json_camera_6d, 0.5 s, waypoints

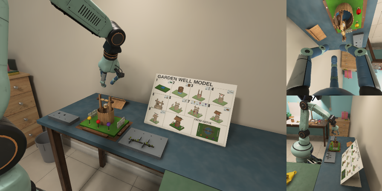R -184 -70 711, -28 66 70, -93 -2 -36, 33, tips 0 -25 147, 21 12 147, -21 12 147. Base. Camera 454, 4 -93 -37
{"arm": {"position": [-0.184, -0.070, 0.711], "rotation": [0.222, 0.751, -0.622, -0.934, -0.019, -0.357], "gripper": 0.033, "thumb": [0.000, -0.025, 0.147], "index": [0.021, 0.012, 0.147], "middle": [-0.021, 0.012, 0.147]}, "base": [0.000, 0.000, 0.000]}

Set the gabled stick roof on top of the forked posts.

{"arm": {"position": [-0.185, -0.082, 0.833], "rotation": [0.318, 0.768, -0.556, -0.836, -0.049, -0.547], "gripper": 0.033, "thumb": [0.000, -0.025, 0.147], "index": [0.021, 0.012, 0.147], "middle": [-0.021, 0.012, 0.147]}, "base": [0.000, 0.000, 0.000]}
